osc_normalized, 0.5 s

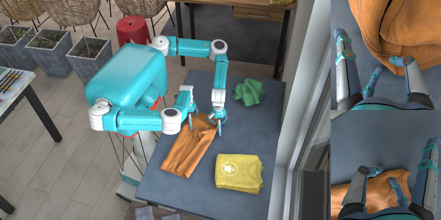R 267 144 14, -1 9 -100, 86 51 3, 24, tips 0 -18 123, 95 0 110, 0 19 122, -93 0 111. L 432 157 14, 0 -2 -100, -87 -49 1, 24, tips 0 18 122, 93 0 112, 0 -19 123, -95 0 110. Base. Camera 841 -870 1369, -40 54 -74, 87 48 -12

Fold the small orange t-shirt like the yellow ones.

[0.027, 0.015, 0.001, 0.000, 0.000, 0.000, 0.87, 0.000, 0.045, 0.000, 0.000, 0.000, 0.000, 0.000, -0.031, -0.002, 0.000, 0.000, 0.000, -0.024, -0.012, 0.001, 0.000, 0.000, 0.000, 0.88, 0.000, -0.044, 0.002, 0.000, 0.000, 0.000, 0.000, 0.038, 0.002, 0.000, 0.000, 0.000, 0.000, 0.000, 0.000]
